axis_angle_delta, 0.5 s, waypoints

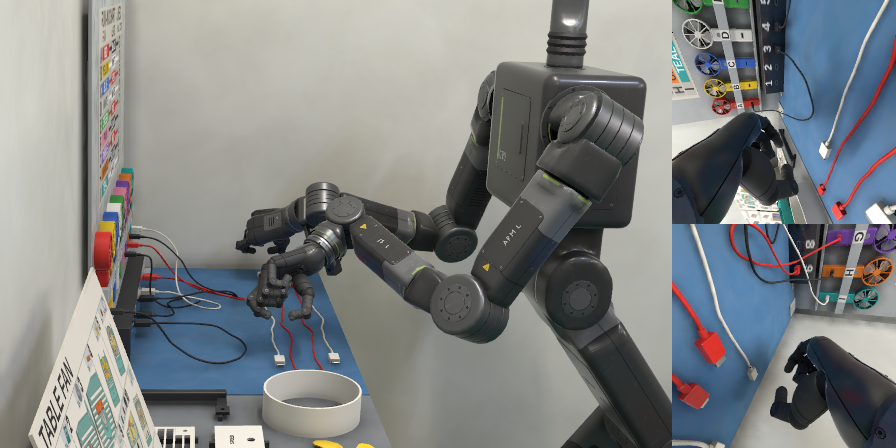R 461 -410 54, 1 -77 -64, 100 2 -1, 11, tips 17 28 106, 17 66 108, 6 44 74, -9 40 66, -21 39 60. L 463 82 73, 10 76 -64, -99 13 0, 14, tips 17 -26 106, 17 -68 108, 6 -44 74, -10 -40 66, -21 -39 59. Base. Camera 610 1598 601, -15 -96 -23, -99 14 6

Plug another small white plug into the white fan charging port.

right position: -0.1 -0.2 -2.9; rotation: 0.06 -0.12 -0.99 2.5; gripper: 1.2; thumb: 0.0 -0.1 0.0; index: 0.0 0.0 0.0; middle: -0.1 0.0 0.0; ring: 0.0 0.0 0.0; little: 0.0 0.0 0.0
left position: -0.1 0.8 -4.8; rotation: -0.02 0.00 1.00 7.2; gripper: 1.5; thumb: 0.0 0.1 0.0; index: 0.0 0.0 0.0; middle: 0.0 0.0 0.0; ring: 0.0 0.0 0.0; little: 0.0 0.0 0.0
base: 0.0 0.0 0.0
